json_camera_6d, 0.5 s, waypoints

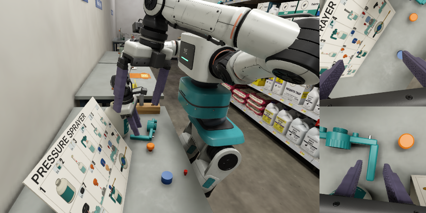R -107 110 880, 21 81 54, -9 57 -82, 46. L -63 -8 527, -25 87 42, 70 -14 70, 128. Base. Camera 536, 6 -91 -41
{"right": {"position": [-0.107, 0.110, 0.880], "rotation": [0.973, -0.125, -0.196, -0.092, 0.569, -0.818], "gripper": 0.046}, "left": {"position": [-0.063, -0.008, 0.527], "rotation": [-0.667, -0.469, 0.580, 0.703, -0.138, 0.698], "gripper": 0.128}, "base": [0.000, 0.000, 0.000]}

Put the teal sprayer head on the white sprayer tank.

{"right": {"position": [-0.097, 0.149, 0.906], "rotation": [0.973, -0.130, -0.189, -0.083, 0.572, -0.816], "gripper": 0.036}, "left": {"position": [-0.063, -0.008, 0.527], "rotation": [-0.667, -0.469, 0.580, 0.703, -0.138, 0.698], "gripper": 0.128}, "base": [0.000, 0.000, 0.000]}
